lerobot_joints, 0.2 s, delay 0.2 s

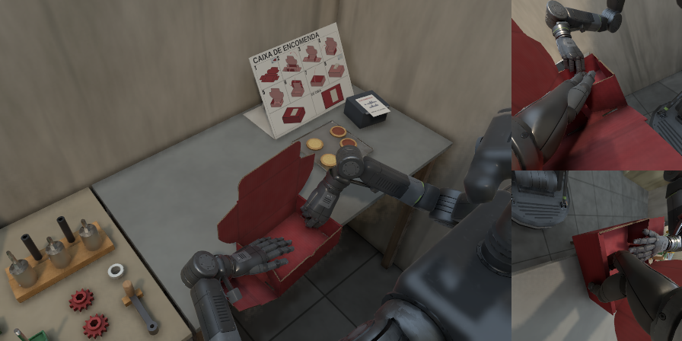R joints 31 25 -34 103 54 -89 -89, 450 -111 878, 52 -5 -85, -46 82 -33, 4, tips 19 38 123, 23 62 124, 6 54 122, -10 43 57, -22 41 52. L joints 23 25 -22 85 88 -87 -65, 390 109 848, -19 -35 -92, -5 94 -35, 28, tips 51 -105 74, 27 -143 96, 4 -153 102, -17 -145 97, -40 -123 85. Torso joints 351. Base. Camera -52 499 1838, 55 -44 -71, -62 -78 0
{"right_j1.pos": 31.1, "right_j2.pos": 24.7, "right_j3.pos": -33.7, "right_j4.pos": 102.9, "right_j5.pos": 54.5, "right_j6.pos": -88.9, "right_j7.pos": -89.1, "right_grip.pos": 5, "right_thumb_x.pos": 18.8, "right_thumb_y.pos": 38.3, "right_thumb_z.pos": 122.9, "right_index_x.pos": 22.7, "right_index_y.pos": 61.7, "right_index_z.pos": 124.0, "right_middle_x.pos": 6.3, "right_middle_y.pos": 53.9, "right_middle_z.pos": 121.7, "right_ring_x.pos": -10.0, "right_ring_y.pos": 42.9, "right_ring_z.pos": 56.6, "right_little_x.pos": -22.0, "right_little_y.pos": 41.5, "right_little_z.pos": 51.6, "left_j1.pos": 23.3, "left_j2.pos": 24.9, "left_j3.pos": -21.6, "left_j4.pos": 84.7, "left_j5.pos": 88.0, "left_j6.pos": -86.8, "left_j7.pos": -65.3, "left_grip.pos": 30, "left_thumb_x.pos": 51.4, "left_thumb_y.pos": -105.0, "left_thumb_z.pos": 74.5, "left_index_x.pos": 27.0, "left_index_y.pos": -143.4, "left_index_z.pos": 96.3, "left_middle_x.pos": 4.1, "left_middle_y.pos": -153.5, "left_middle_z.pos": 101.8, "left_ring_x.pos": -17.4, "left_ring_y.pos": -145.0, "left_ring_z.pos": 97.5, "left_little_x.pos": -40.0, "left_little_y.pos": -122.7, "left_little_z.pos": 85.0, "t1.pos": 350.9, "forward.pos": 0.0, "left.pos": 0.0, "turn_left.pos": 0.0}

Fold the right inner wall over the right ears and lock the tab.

{"right_j1.pos": 31.0, "right_j2.pos": 25.0, "right_j3.pos": -33.6, "right_j4.pos": 102.6, "right_j5.pos": 54.6, "right_j6.pos": -88.9, "right_j7.pos": -89.5, "right_grip.pos": 0, "right_thumb_x.pos": 16.7, "right_thumb_y.pos": 72.1, "right_thumb_z.pos": 105.0, "right_index_x.pos": 20.8, "right_index_y.pos": 44.9, "right_index_z.pos": 117.2, "right_middle_x.pos": 4.6, "right_middle_y.pos": 41.0, "right_middle_z.pos": 114.8, "right_ring_x.pos": -10.1, "right_ring_y.pos": 43.2, "right_ring_z.pos": 56.1, "right_little_x.pos": -21.6, "right_little_y.pos": 41.5, "right_little_z.pos": 51.4, "left_j1.pos": 23.2, "left_j2.pos": 24.6, "left_j3.pos": -21.9, "left_j4.pos": 83.5, "left_j5.pos": 88.0, "left_j6.pos": -87.1, "left_j7.pos": -65.3, "left_grip.pos": 30, "left_thumb_x.pos": 51.8, "left_thumb_y.pos": -104.4, "left_thumb_z.pos": 75.0, "left_index_x.pos": 27.0, "left_index_y.pos": -143.8, "left_index_z.pos": 95.9, "left_middle_x.pos": 3.9, "left_middle_y.pos": -153.6, "left_middle_z.pos": 101.9, "left_ring_x.pos": -17.5, "left_ring_y.pos": -145.0, "left_ring_z.pos": 97.6, "left_little_x.pos": -40.2, "left_little_y.pos": -122.7, "left_little_z.pos": 85.0, "t1.pos": 350.5, "forward.pos": 0.0, "left.pos": 0.0, "turn_left.pos": 0.0}
